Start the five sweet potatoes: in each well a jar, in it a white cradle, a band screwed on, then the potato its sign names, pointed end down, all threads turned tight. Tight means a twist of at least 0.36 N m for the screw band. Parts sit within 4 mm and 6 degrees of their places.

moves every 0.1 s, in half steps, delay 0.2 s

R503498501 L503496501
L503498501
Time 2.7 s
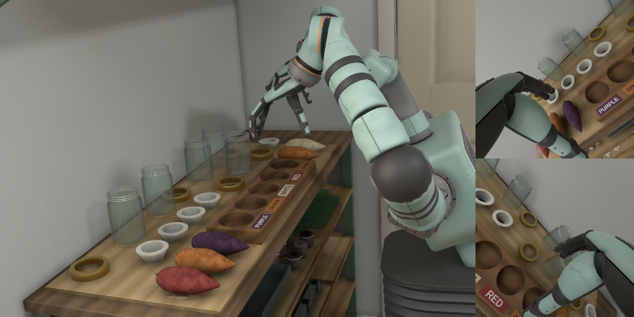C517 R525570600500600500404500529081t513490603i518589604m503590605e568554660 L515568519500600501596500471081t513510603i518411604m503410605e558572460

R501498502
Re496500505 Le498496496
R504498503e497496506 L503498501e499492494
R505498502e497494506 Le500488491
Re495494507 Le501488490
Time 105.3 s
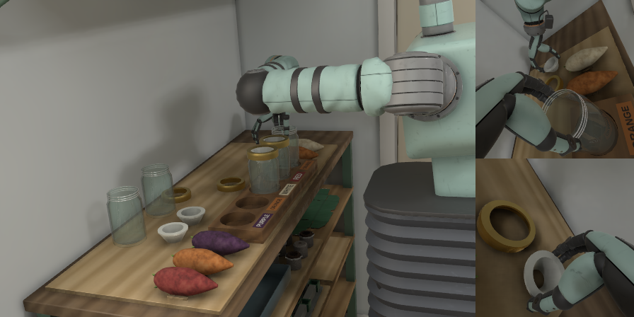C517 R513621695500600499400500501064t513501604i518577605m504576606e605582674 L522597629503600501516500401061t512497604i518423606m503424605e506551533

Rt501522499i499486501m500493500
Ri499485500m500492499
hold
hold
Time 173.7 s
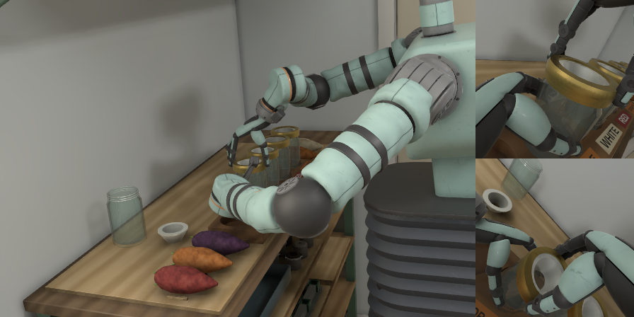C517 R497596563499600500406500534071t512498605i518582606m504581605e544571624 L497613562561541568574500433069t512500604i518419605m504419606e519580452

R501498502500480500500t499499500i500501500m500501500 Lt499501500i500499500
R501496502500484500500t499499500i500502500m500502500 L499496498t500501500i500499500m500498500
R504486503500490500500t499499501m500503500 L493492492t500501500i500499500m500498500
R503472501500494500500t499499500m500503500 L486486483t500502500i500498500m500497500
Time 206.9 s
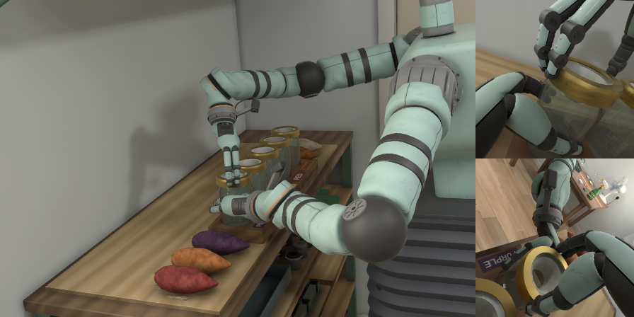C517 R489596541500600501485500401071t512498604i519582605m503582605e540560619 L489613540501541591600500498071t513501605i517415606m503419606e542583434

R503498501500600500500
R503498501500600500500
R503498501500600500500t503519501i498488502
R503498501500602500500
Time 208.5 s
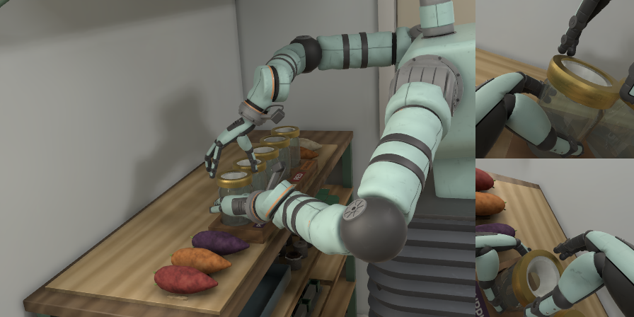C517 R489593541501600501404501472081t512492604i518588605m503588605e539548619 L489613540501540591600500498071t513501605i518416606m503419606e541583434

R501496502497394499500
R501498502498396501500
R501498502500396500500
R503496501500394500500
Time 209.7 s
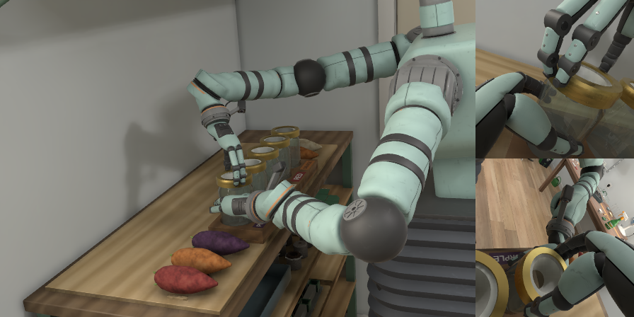C517 R489596541500600500533500406073t513496604i518582605m503581605e538558603 L489613540501540591600500498071t513501605i518416606m503419606e542583434

R503498501500512500500t501526500i499484501m500491500
R503498501500546500500t501533498i499479501m500489500
R504500503500576500500
R504500503500588500500t502534498m500489500
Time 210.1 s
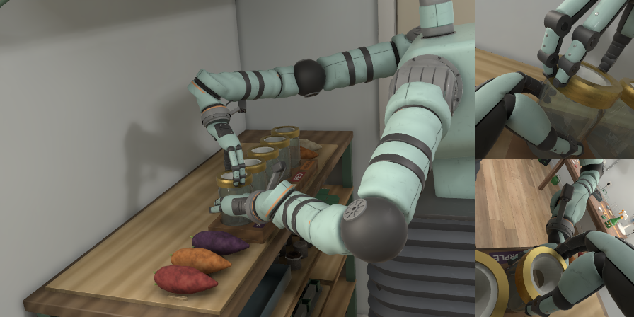C517 R489596541500600500525500403071t512498604i518581606m503581605e539559608 L489613540501540591600500498071t513501605i518415606m503419606e542583434

R504498503500588500500i499479501
R503500501498588501500
R503500501498590501500
R504500503500590500500
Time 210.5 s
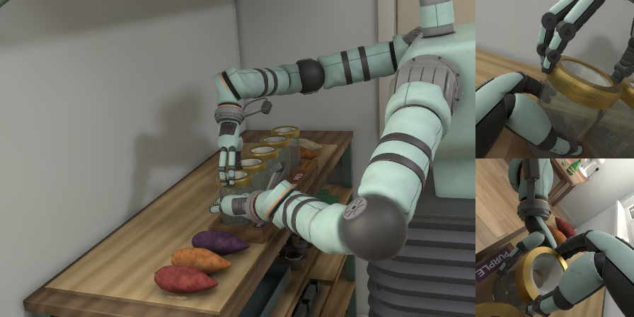C517 R489596541500600501461501408070t512498604i518581606m503581605e540557622 L489613540502540591600500498071t513501605i518415606m503419606e542583434

R503500501500588500500e493468483
R503498501500588500500
R501498502500586500500
R501498502501574502500t506533497i498478500
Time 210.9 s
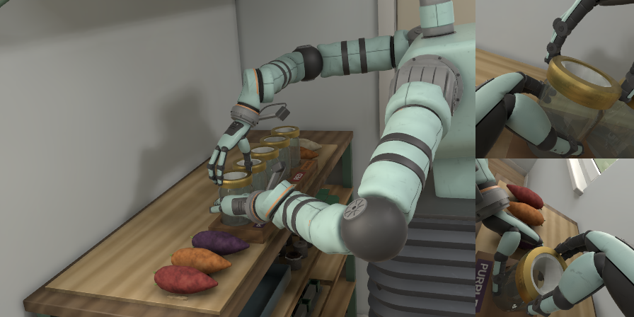C517 R489596541500600500412500452070t510499604i519581606m503581605e539549620 L489613540502540591600500498071t513501605i518415606m503419606e541583434

R502498504503556501500
R502498504502530499500t514533498m499487499
R502498504500512500500t517534498i495480500
Rt519534498
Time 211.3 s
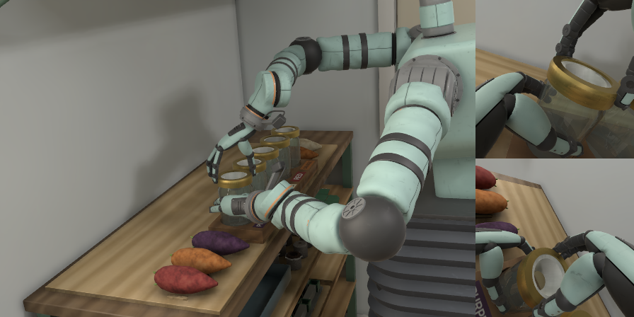C517 R489596541500600500400500496069t503499603i521580606m505582605e538544613 L489612540503540591600500497072t512501604i518415606m504419606e541582434

Rt520534498i494480500
Rt521534497m498488499
hold
Rt521535497 Lt504478500
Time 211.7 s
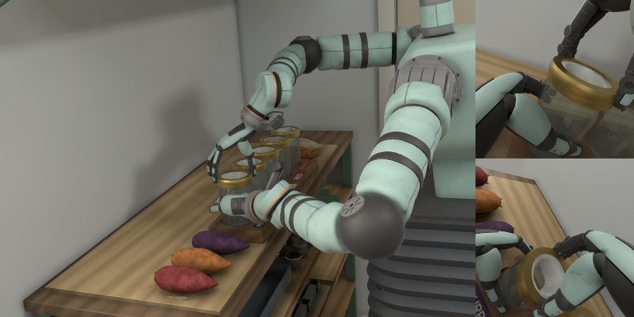C517 R489596541499600500400499497070t505498604i521580606m505581605e538544613 L489612540503541591600500497072t511501604i518415606m504419606e541582434

hold
Rt521535497i495479500m498489500
R503498501500506500500t513529500i496483501m499491500 Lt503482501i499506502m499507500
R503498501500494500500t506511501i498494501m500497500 L503498501t501493501i500502501m500503500
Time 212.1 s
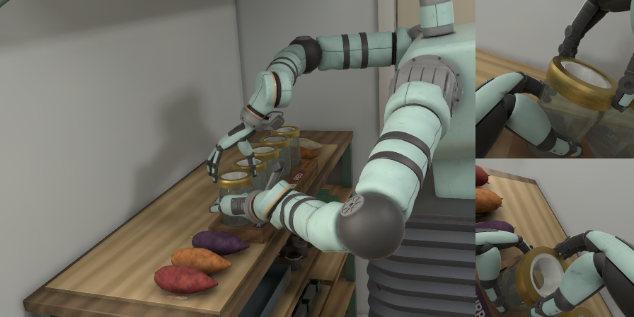C517 R489596541500600500400500497070t508498604i520580606m504581605e538544613 L489612540504541591600500496072t511501604i518415606m504419606e541581433

R501496502500482500500t499500500i501500500m501501500 Lt500501500i500499500m500499500
R501496502500482500500t498499500i501501500 L503496501m500498500
R503494501500486500500t498499500i501501500m500502500 Lt500501500i500499500m500498500
Rt499499500i500502500m500503500 Lt500502500m500497500
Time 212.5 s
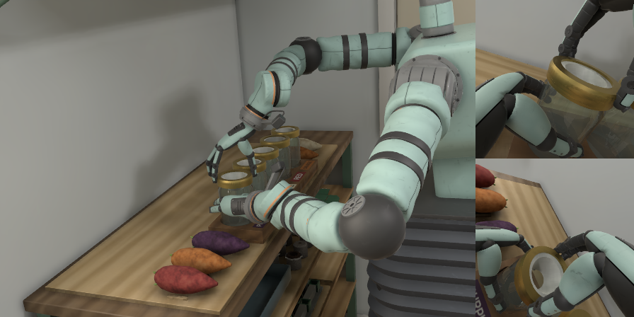C517 R489596541500600500401500487073t509496604i520582606m504581605e538546615 L489612540503541591600500497075t512503604i518414605m504418606e541582433

R504496500500498500500t500496500i500504500m500506500 Lt500505500i500499500m500495500
Rt502494499i499505499m500507500 Lt501506499i500498500m500495500
Rt504495499i498504499 Lm500496499
Rt504498500 Li500498499
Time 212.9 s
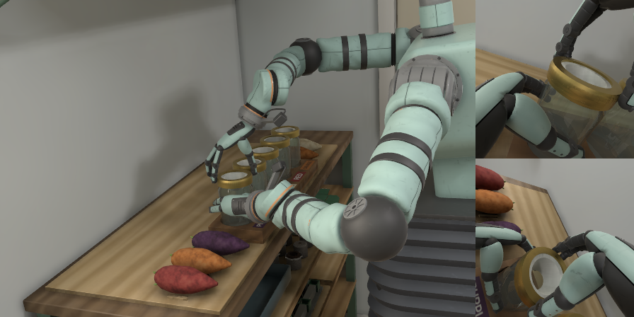C517 R489596541500600500402500482081t508493604i520586605m504586605e538546616 L489612540502540591600500498081t512507604i518413605m504414606e542582433

hold
Lm500499500
Rt501500500
hold
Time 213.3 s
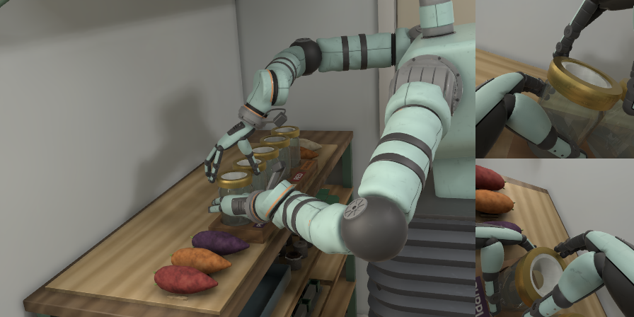C517 R489596541500600500402500482081t512489603i518589604m504590605e538546616 L489612540501540591600500498081t512510603i518411604m504411605e542582433

R502492504
R502478504i500501500
R505466509500498500500t500508501i500497501m499496500
R507462530500492500500t500510501i500491501m499491500
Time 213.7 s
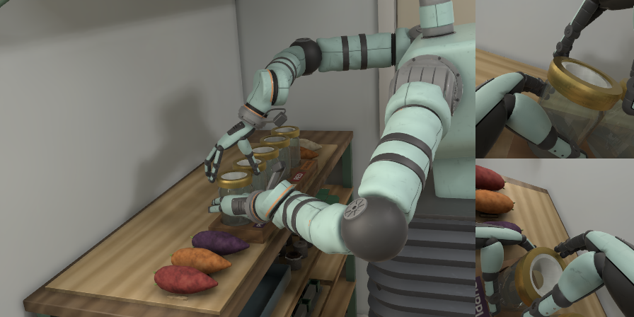C517 R489595541500600500402500482081t513489603i518589604m504590605e538545616 L489612540501540591600500498081t513510603i518411604m504410605e542582433

R508466557500488500500i500490501m500489500
R511478583500484500500t500505500i500497500m500495500
R512490603500480500500t500503500i500497499m500496500
R512496610500478500500t500506501i500499500m500499500
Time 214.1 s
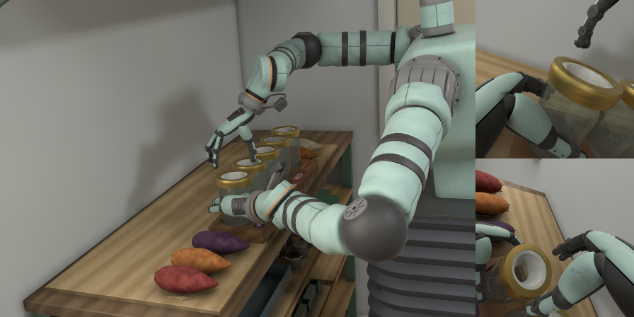C517 R490588550500600500403500475069t513499604i518579606m503580605e541543629 L489612539501540591600500498081t513510603i518411604m504410605e542582433

R512500610499478498500t500509501i500495500m500497500
R513502609499480498500t500499500i500499500m500499500
R513502609500480500500t500497500
R513502609502478499500
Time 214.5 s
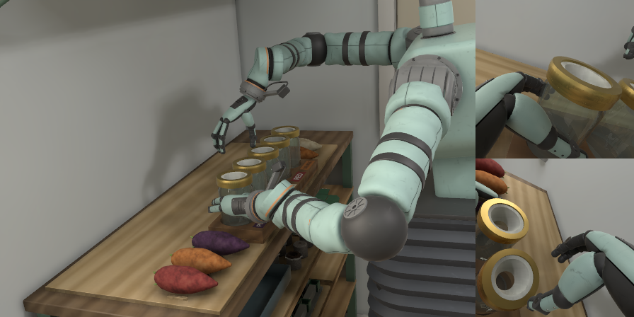C517 R492588573500600499408500460059t513506605i518577606m503578605e552547650 L489612540501540591600500498081t513510603i518411604m504410605e542582433

R515502608502478499500i500501500
R519502606500480500500
R523502606500480500500
R529502605502478499500
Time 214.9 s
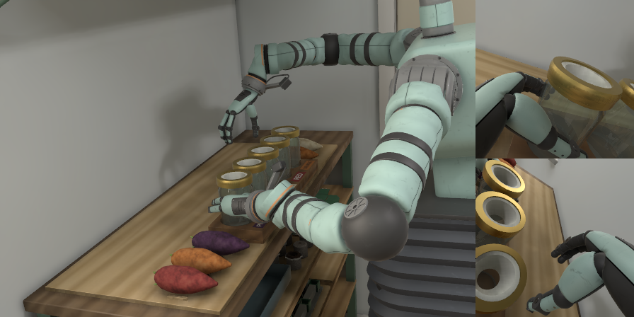C517 R495589597500600500416500446064t513501605i518577605m503578605e567550666 L489612540501540591600500498081t513510603i518411604m504410605e542582433

R537502603502478499500
R544502599500478500500
R551502598500478500500
R556500595502480499500
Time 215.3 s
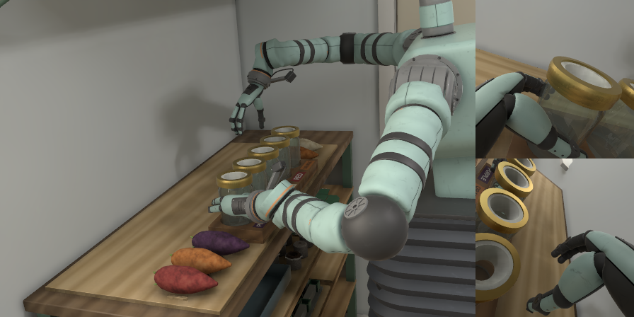C517 R502590620499600500426499433064t513501605i518577606m503578605e583551675 L489612540501540591600500498081t513510603i518411604m504410605e542582433

R558502591502480499500
R559502588501478497500
R562502589501478497500
R562504589500478500500
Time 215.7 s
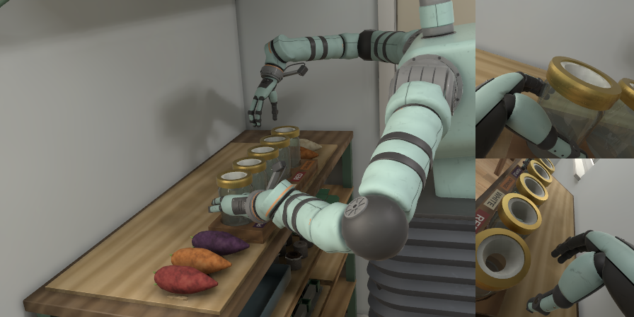C517 R514590641499600500437499422064t513501605i518577606m503578605e598550680 L489612540501540591600500498081t513510603i518411604m504410605e542582433

R562508589500478500500
R558518587501478497500
R555532581501478497500
R545552567502480499500
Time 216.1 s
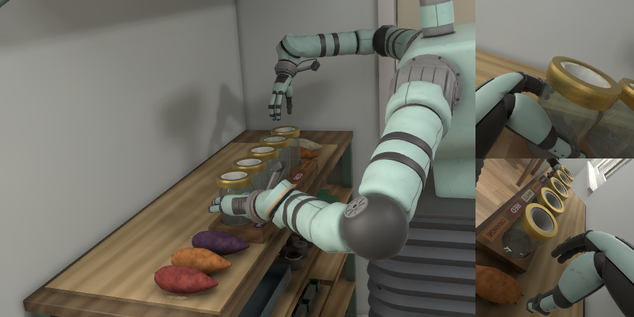C517 R527592661499600499451499413064t513501605i518577606m503578605e610549682 L489612540501540591600500498081t513510603i518411604m504410605e542582433

R534564545502482499500
R520558524501486497500
R509542509502490499500
R503520501
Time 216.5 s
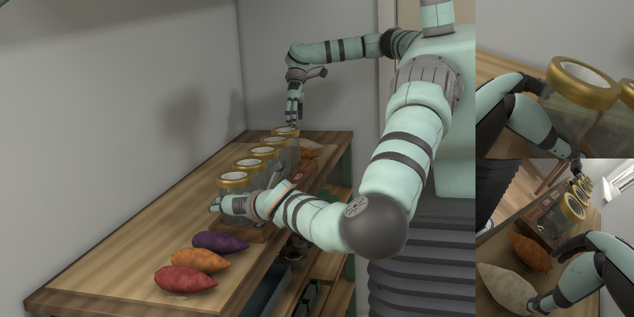C517 R535604674499600499464499407064t513501605i518577606m503578605e611554682 L489612540501541591600500498081t513510603i518411604m504410605e542582433

R501504497502498499500
hold
hold
R502496499
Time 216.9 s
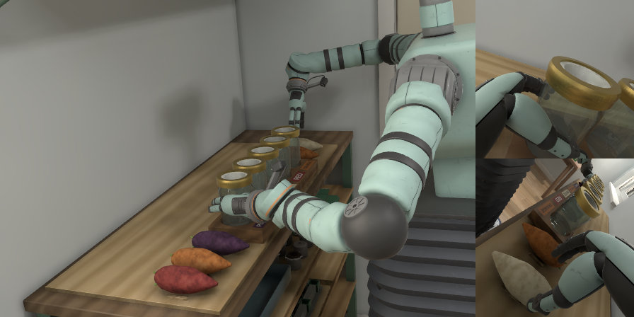C517 R536608674500600500467500406064t513501605i518577606m503578605e611555681 L489612540501541591600500498081t513510603i518411604m504410605e542582433

hold
R501496497
hold
R499496498
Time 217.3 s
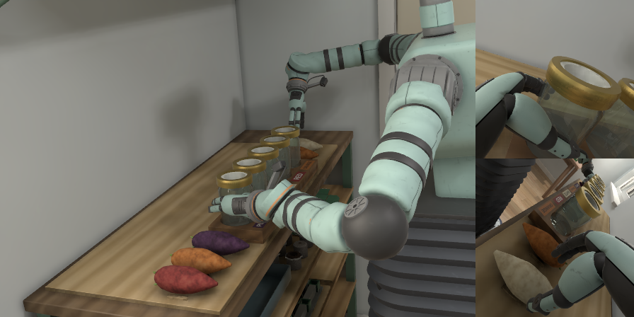C517 R536608674500600500467500406064t513501605i518577606m503578605e611555681 L489612540501541591600500498081t513510603i518411604m504410605e542582433

hold
hold
hold
hold
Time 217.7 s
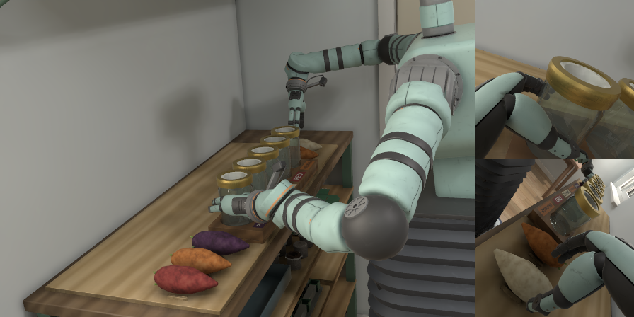C517 R535608674500600500467500406064t513501605i518577606m503578605e610555681 L489612540501541591600500498081t513510603i518411604m504410605e542582433

hold
hold
hold
hold
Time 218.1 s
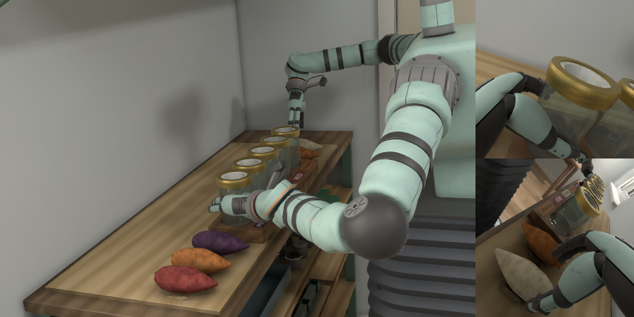C517 R535608674500600500467500406064t513501605i518577606m503578605e610555681 L489612540501541591600500498081t513510603i518411604m504410605e542582433

hold
L501492486
L502484470
L501478456
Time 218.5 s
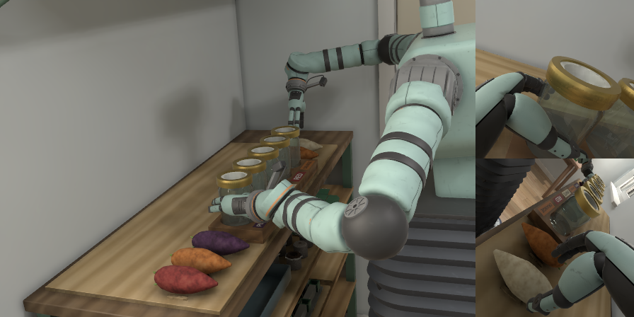C517 R535608674500600500467500406064t513501605i518577606m503578605e610555681 L489612540501541591600500498081t513510603i518411604m504410605e542581433

L501472447500500500500
L498462446491500500500
L493448449482500501500
R502498499 L489430454473500501500
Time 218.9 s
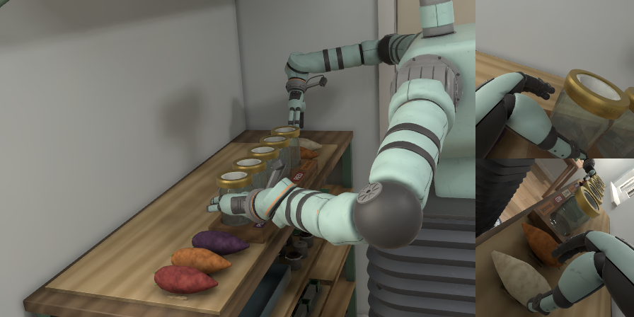C517 R535608674500600500467500406064t513501605i518577606m503578605e610555681 L489607529501542591600500498081t513510603i518411604m504410605e546569426

L488422457470500500500e489334501
L490436469477500499500e498370513
L495456478485498501500e505412513
L497466486489500501500
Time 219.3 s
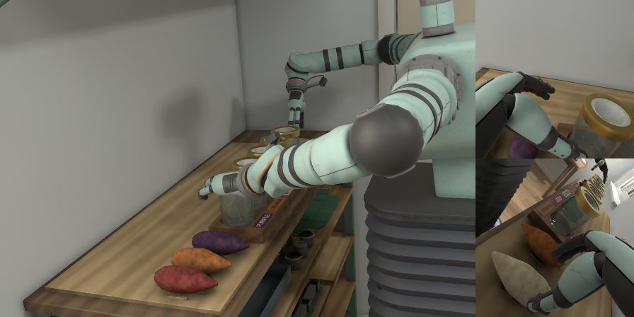C517 R535608674500600500467500406064t513501605i518577606m503578605e610555681 L486593519501559581600500498081t513510603i518411604m504410605e544538426

L497468490489502501500
L496466488489500501500
L493460483489498501500
L489444476482498501500
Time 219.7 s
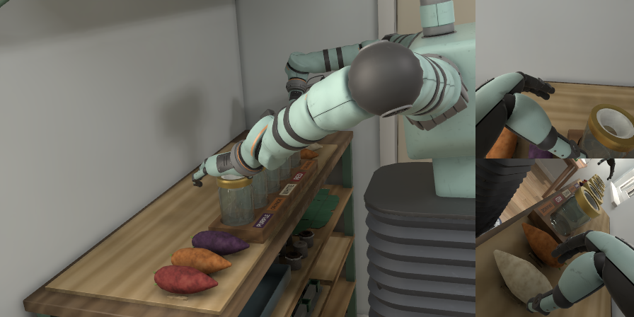C517 R535608674500600500467500406064t513501605i518577606m503578605e610555681 L485587517501566575600500498081t513510603i518411604m504410605e546530427

L487428468475500500500
L490426469475502500500
L489434472478502501500
L491458480482502501500
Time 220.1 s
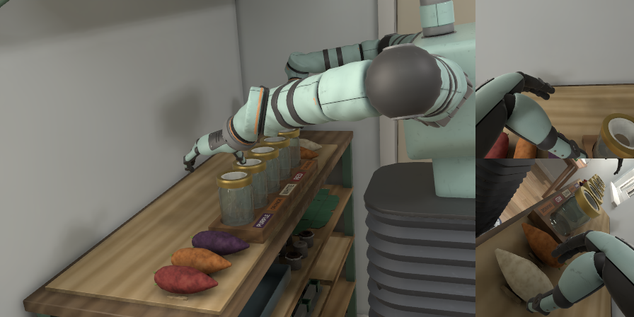C517 R535608674500600500467500406064t513501605i518577606m503578605e610555681 L482575511500577564600500499081t513510603i518411604m504410605e551531424

L494484485488500499500
hold
hold
L504498498
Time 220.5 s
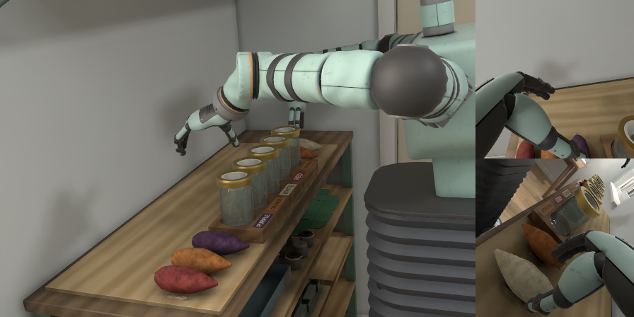C517 R535608674500600500467500406064t513501605i518577606m503578605e610555681 L480568506501584555600500499081t513510603i518411604m504410605e551530425

hold
hold
hold
hold
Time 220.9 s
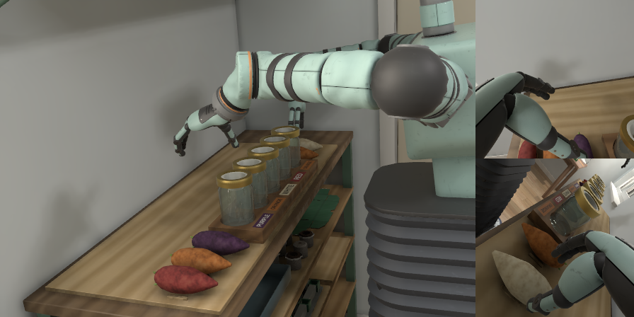C517 R535608674500600500467500406064t513501605i518577606m503578605e610555681 L480568506501584555600500499081t513510603i518411604m504410605e551531424

L501498497
hold
hold
hold
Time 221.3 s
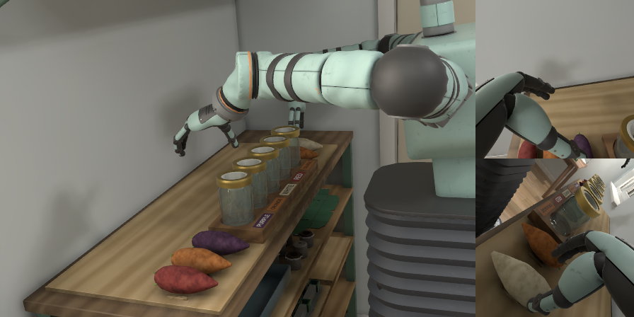C517 R535608674500600500467500406064t513501605i518577606m503578605e610555681 L480569506501584555600500499081t513510603i518411604m504410605e551531424

hold
hold
L502498495496500502500
L501500486490502503500e499508498
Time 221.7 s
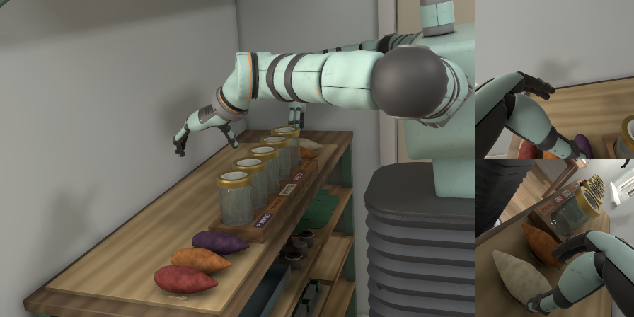C517 R535608674500600500467500406064t513501605i518577606m503578605e610555681 L480569506501584555600500499081t513510603i518411604m504410605e551531424

L502504474484502504500e502524492
L504510466480504504500e502532492
L505516463474508503500e498540492
L505518468470512503500e487546498
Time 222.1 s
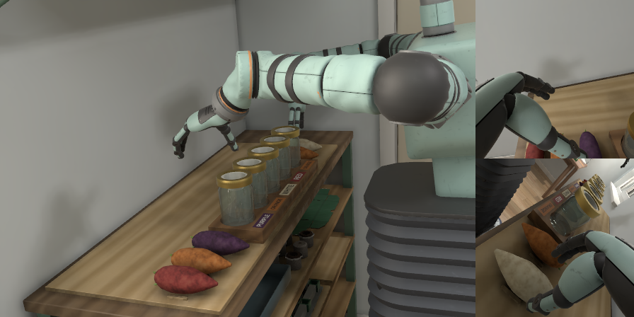C517 R535608674500600500467500406064t513501605i518577606m503578605e610555681 L480570502499588547600502497081t513510603i518411604m504410605e552535423

L506518477468514504500e479550502
L505520488468518504500e470554507
Re496500500 L504518498470522503500e464552513
L503512505471524502500e461544516
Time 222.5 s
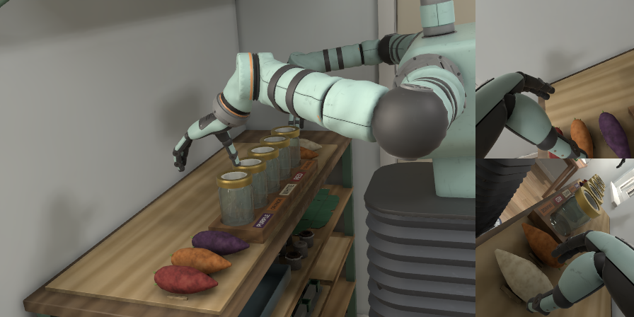C517 R535608674500600500467500406064t513501605i518577606m503578605e610555681 L481575495500596526599503487081t513510603i518411604m504410605e548547423

L502506512474524503500e459536520
L502504512478520505500e465528519
L501500511484514504500e474516514
L503498505492508502500e483508511
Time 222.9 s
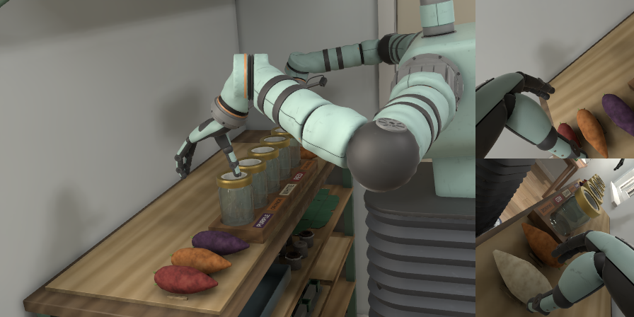C517 R535608674500600500467500406064t513501605i518577606m503578605e610555681 L481578496501600505595501470081t513510603i518411604m504410605e540556427

hold
hold
hold
L502496499
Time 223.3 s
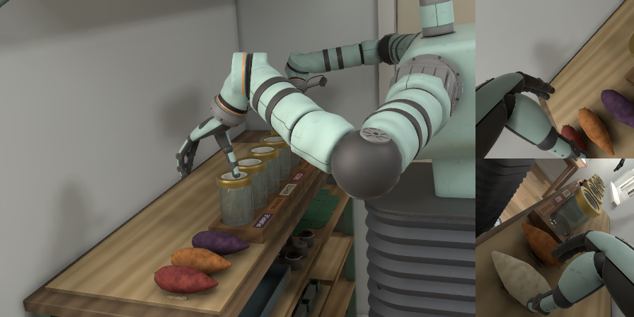C517 R535608674500600500467500406064t513501605i518577606m503578605e610555681 L481578497500600500594500465081t513510603i518411604m504410605e538557428

hold
hold
hold
hold
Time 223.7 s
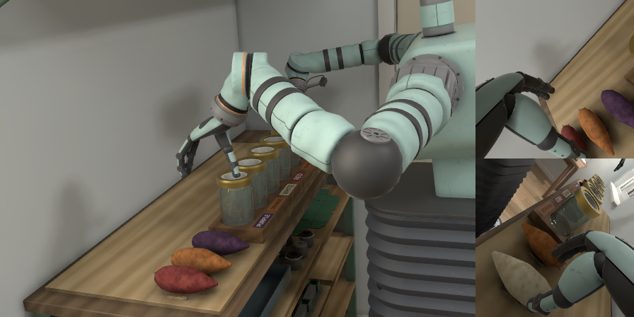C517 R535608674500600500467500406064t513501605i518577606m503578605e610555681 L480578497500600500594500465081t513510603i518411604m504410605e538557428

hold
hold
L502498499
hold
